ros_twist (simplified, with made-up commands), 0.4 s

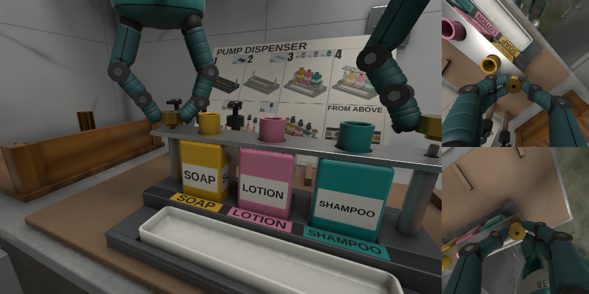R 352 -140 145, -1 0 -100, -71 -70 0, 19, tips 0 -17 145, 12 19 146, -12 18 146. L 434 82 137, 0 -1 -100, -34 94 -1, 19, tips 0 18 145, 12 -18 146, -12 -19 146. Base. Head 4 17. Camera 201 6 166, 95 6 -30, 6 -100 0

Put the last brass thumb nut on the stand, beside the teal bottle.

right_twist: {linear: {x: -0.001, y: 0.000, z: -0.021}, angular: {x: 0.02, y: 0.00, z: 0.00}}
right_gripper: {position: 0.004}
right_thumb: {thumb_x: 0.000, thumb_y: 0.000, thumb_z: 0.000}
right_index: {index_x: 0.000, index_y: 0.000, index_z: 0.000}
right_middle: {middle_x: 0.000, middle_y: 0.000, middle_z: 0.000}
left_twist: {linear: {x: 0.000, y: 0.000, z: 0.000}, angular: {x: 0.00, y: 0.00, z: 0.00}}
left_gripper: {position: 0.004}
left_thumb: {thumb_x: 0.000, thumb_y: 0.000, thumb_z: 0.000}
left_index: {index_x: 0.000, index_y: 0.000, index_z: 0.000}
left_middle: {middle_x: 0.000, middle_y: 0.000, middle_z: 0.000}
cmd_vel: {linear: {x: 0.000, y: 0.000}, angular: {z: 0.000}}
head: {pan: 0.00, tilt: 0.00}
